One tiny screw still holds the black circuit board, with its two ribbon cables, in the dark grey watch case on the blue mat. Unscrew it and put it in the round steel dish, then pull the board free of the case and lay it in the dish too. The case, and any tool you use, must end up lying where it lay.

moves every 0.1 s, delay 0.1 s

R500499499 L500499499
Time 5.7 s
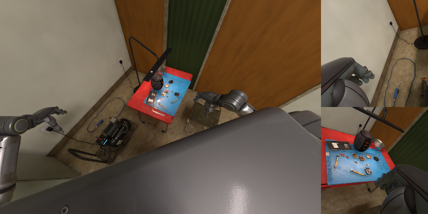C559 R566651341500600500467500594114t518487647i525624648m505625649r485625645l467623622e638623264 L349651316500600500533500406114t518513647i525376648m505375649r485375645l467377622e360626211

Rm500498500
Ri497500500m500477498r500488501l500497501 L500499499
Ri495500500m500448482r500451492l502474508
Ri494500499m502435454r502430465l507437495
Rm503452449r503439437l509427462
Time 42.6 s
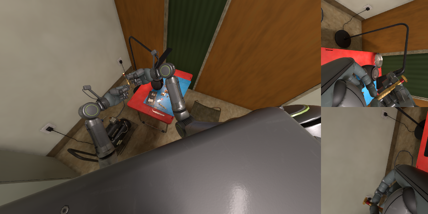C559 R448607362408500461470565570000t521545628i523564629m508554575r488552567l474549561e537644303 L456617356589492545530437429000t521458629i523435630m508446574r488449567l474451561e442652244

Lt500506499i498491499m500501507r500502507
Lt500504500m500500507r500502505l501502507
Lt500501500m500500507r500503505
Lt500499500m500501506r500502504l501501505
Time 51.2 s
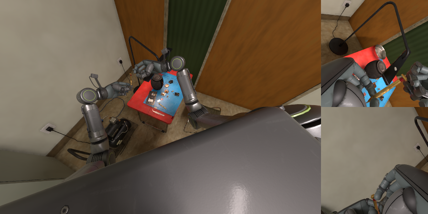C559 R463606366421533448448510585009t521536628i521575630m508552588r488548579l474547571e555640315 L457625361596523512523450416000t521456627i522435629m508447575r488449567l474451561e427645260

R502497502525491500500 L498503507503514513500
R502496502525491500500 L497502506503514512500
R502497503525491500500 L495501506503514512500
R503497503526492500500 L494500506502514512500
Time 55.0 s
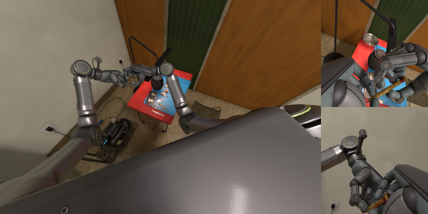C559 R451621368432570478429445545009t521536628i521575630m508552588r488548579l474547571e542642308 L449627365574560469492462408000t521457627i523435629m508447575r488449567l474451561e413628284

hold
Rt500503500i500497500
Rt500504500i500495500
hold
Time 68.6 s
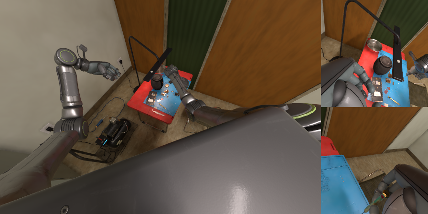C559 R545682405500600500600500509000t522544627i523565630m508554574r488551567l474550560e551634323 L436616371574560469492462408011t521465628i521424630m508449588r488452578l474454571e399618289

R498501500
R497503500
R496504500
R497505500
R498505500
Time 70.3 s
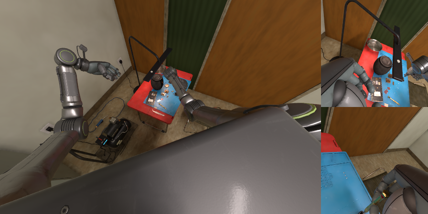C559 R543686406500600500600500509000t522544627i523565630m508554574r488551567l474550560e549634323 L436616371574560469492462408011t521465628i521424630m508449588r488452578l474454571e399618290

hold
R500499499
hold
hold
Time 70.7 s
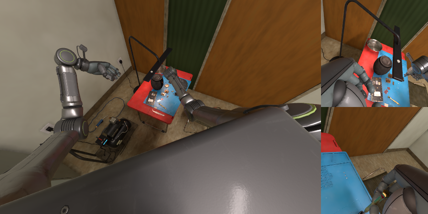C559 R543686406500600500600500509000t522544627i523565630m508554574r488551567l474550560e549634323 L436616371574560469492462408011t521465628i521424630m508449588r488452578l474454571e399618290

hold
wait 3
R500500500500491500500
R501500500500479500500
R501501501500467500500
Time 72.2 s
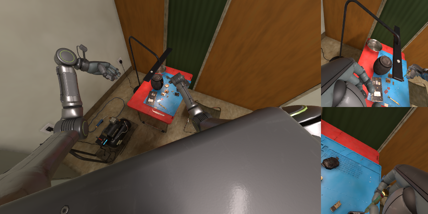C559 R543686408500600499560501580000t522544627i523565629m508554574r488551567l474550560e562644308 L436616371574560469492462408011t521465628i521424630m508449588r488452578l474454571e399618290

R500502500500456501500
R499502500500456501500
R499501500500456501500
R499500500501461501500
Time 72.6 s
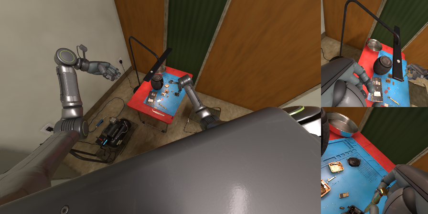C559 R543687408501600499512501599000t522544627i523564629m508554574r488551567l474550560e576644305 L436616371574560469492462408011t521465628i521424630m508449588r488452578l474454571e399618290

R500500500501473501500
hold
hold
hold
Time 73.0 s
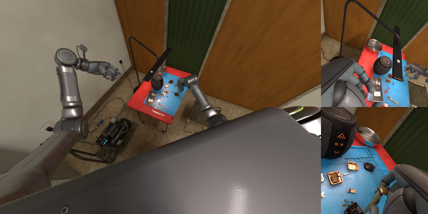C559 R542687408500600500484500599000t522544627i523564629m508554574r488551567l474550560e581643305 L436616371574560469492462408011t521465628i521424630m508449588r488452578l474454571e399618290

hold
hold
R501500499500505500500
R502501499500516500500
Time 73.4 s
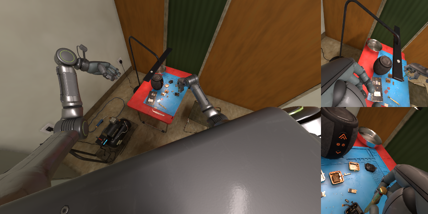C559 R542687408500600500483500599000t522544627i523564629m508554574r488551567l474550560e581643305 L436616371574560469492462408011t521465628i521424630m508449588r488452578l474454571e399618290

R502501499500528500500
R502501498500537499500
R502500498500541499500
R502500498500534499500
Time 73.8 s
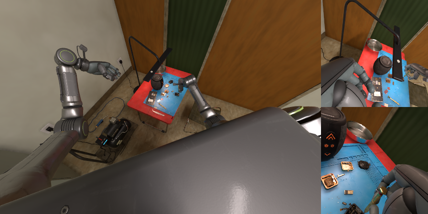C559 R543687408499600499505501600000t522544627i523564629m508554574r488551567l474550560e577644304 L436616371574560469492462408011t521465628i521424630m508449588r488452578l474454571e399618290

R502500498500522499500
hold
hold
hold
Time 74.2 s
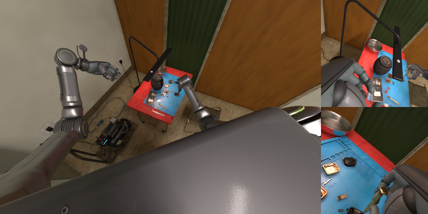C559 R544687408499600500534501594000t521544627i523564629m508554574r488551567l474550560e570645305 L436616371574560469492462408011t521465628i521424630m508449588r488452578l474454571e399618290

hold
hold
R500500499500508500500
R501501498500520500500
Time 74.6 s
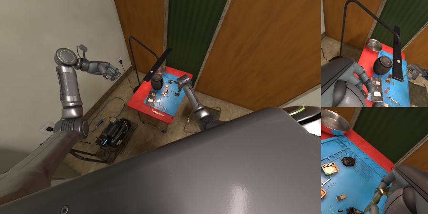C559 R544687408500600500534501594000t521544627i523564629m508554574r488551567l474550560e570645305 L436616371574560469492462408011t521465628i521424630m508449588r488452578l474454571e399618290

R501501498500530500500
R501500497500536499500
R501501497500538499500
R501501496500538499500
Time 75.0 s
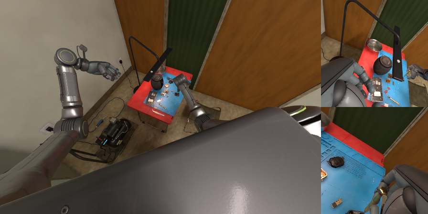C559 R544687408499600500564501577000t521544627i523564629m508554574r488551567l474550560e562644308 L436616371574560469492462408011t521465628i521424630m508449588r488452578l474454571e399618290

R501501496500531499500
hold
hold
Rt500506498i500493497
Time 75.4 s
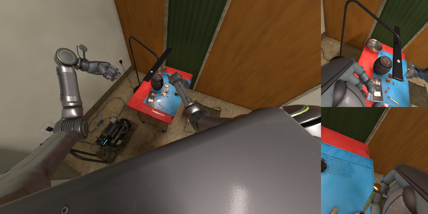C559 R544687407499600500582500558000t522547626i524561627m508554574r488551567l474550560e557642311 L436616371574560469492462408011t521465628i521424630m508449588r488452578l474454571e399618290

Rt500506498
R500499499500500500500
Rt500507497i501494497
Ri501493497
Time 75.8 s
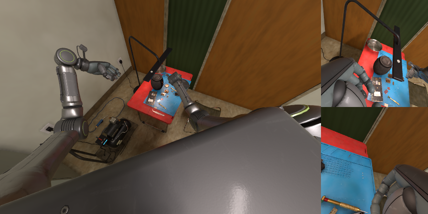C559 R544687406500600500582500557000t521547627i523560628m508554574r488551567l474550560e556642311 L436616371574560469492462408011t521465628i521424630m508449588r488452578l474454571e399618290

Rt501507497
hold
Rt501506497i501495497m500501499r500501498l500501499
R499499501501499500500t501504498i501498498
R494500507501497501500t500499499i500503500m500500502r500499502l500499502
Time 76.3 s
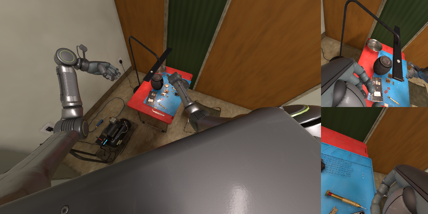C559 R544687406500600500582500557000t521547627i523560628m508554574r488552566l474550560e556642311 L436616371574560469492462408011t521465628i521424630m508449588r488452578l474454571e399618289

R489502514502495502500t500493500i499511501m500498511r500498505l501497508
R483503522503492503500t499490501i498514501m500498510r500495509l501497507
R480504526505491503500r500498510
R478504529505490504500m499500506r500499507l500500502
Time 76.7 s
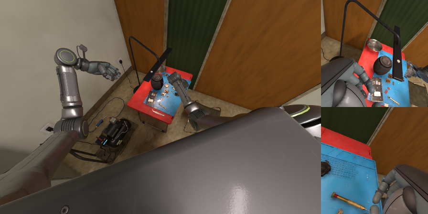C559 R541688411498600502579501562004t521540627i522572629m508552583r488548573l474547566e555641314 L436616371574560469492462408011t521465628i521424630m508449588r488452578l474454571e399618290

R479506528505490504500i500501500r500501504l500500502
R481509525505491503500m500500503
R485511519504493503500t501500500i500499500m500500502r500500501l501500502
R491514511m500500501l501500502
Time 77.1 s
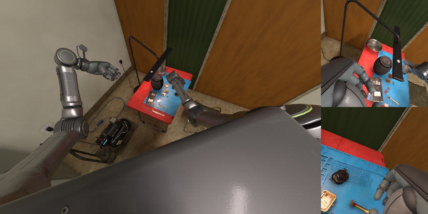C559 R534691420494600506572500570009t520537628i521575630m507552587r488548578l474547568e553638318 L436616371574560469492462408011t521465628i521424630m508449588r488452578l474454571e399618289

R495513505t500501500
Rl500499501
Rl500499501
hold
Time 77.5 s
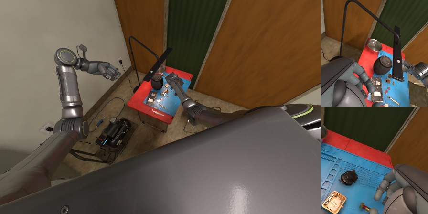C559 R532695422492599507570500571008t520538628i521574630m507552588r488548579l475547570e552638318 L436616371574560469492462408011t521465628i521424630m508449588r488452578l474454571e399618289

hold
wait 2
R500502500
R500505500
R500508500
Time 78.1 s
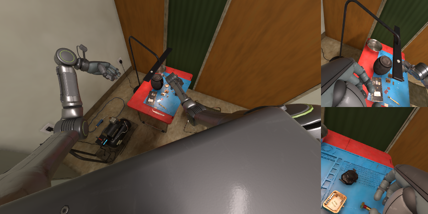C559 R532695422492599507570500571008t520538628i521574630m507552588r488548579l474546571e552638318 L436616371574560469492462408011t521465628i521424630m508449588r488452578l474454571e399618289

R500509499
R500508499
R500507499
hold
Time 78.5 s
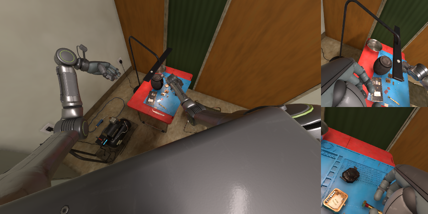C559 R532698422492599507570500571008t520538628i521574630m507552588r488548579l474546571e551638318 L436616371574560469492462408011t521465628i521424630m508449588r488452578l474454571e399618289

hold
hold
hold
R500500499
R500502499
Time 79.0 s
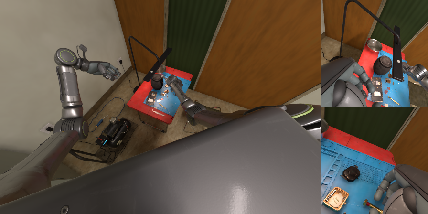C559 R532699422492599507570500571008t520538628i521574630m507552588r488548579l474546571e551638319 L436616371574560469492462408011t521465628i521424630m508449588r488452578l474454571e399618289

R500504499
R500505499
R500505499
R500505499
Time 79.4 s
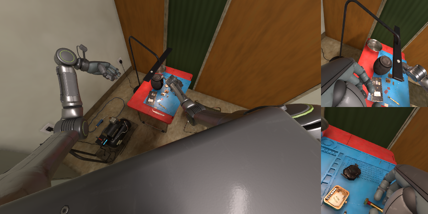C559 R532701422492599507570500571008t520538628i521574630m507552588r488548579l474546571e551637319 L436616371574560469492462408011t521465628i521424630m508449588r488452578l474454571e399618289

hold
hold
R500501499
Rt501504499i501496499m500500498r500500498l501500499
Rt501507497i501493497m500500496r500500496l501501497
